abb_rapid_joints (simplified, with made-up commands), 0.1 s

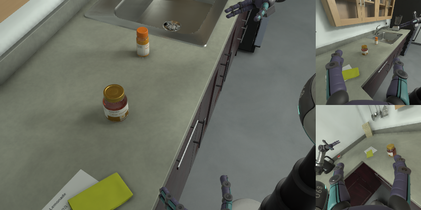R joints 148 92 49 132 -46 -30 78, 304 -157 291, 51 84 -19, 75 -55 -36, 83, tips 0 -50 96, 8 49 97, -8 49 97. L joints 144 117 69 111 -41 -66 37, 270 323 289, 65 -75 -13, -76 -64 -12, 83, tips 0 50 96, 8 -49 97, -8 -49 97. Torso joints 400. Camera 246 535 718, 25 -61 -76, -92 -38 0
T_ROB_R: MoveAbsJ [148.4,92.4,48.8,132.3,-46.0,-29.8,78.4], v10, fine, tool0;
T_ROB_R: g_MoveTo 83.2;
T_ROB_R: Set_thumb [0.0,-49.8,96.1];
T_ROB_R: Set_index [7.6,49.0,96.9];
T_ROB_R: Set_middle [-7.6,49.0,96.9];
T_ROB_L: MoveAbsJ [144.1,116.9,69.3,111.1,-40.9,-66.2,36.5], v10, fine, tool0;
T_ROB_L: g_MoveTo 83.2;
T_ROB_L: Set_thumb [0.0,50.0,96.0];
T_ROB_L: Set_index [7.6,-49.4,96.7];
T_ROB_L: Set_middle [-7.6,-49.4,96.7];
Set_torso [399.6];

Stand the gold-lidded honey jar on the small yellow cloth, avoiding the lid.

T_ROB_R: MoveAbsJ [148.3,92.4,48.8,132.3,-45.9,-29.8,78.3], v10, fine, tool0;
T_ROB_L: MoveAbsJ [143.1,116.1,66.4,114.0,-42.6,-60.9,36.9], v150, fine, tool0;
